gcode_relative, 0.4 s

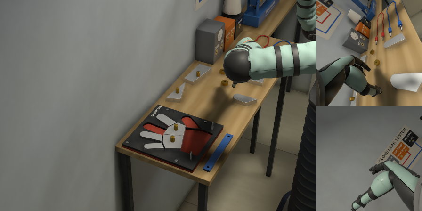R 480 -73 482, 59 79 17, 81 -59 -5, 81, tips 13 -10 103, 18 89 104, 3 89 105. L 463 49 84, 11 9 -99, -65 76 0, 33, tips 13 -8 105, 13 -70 105, 6 -37 63. Base. Camera -44 1471 1096, 40 -69 -60, -87 -49 -2

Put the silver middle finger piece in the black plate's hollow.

T1 G91 G1 X0.0 Y-0.9 Z-0.1
T2 G91 G1 X-27.9 Y-95.9 Z-1.4 A6.8 B-8.7 C-20.4 S33.2
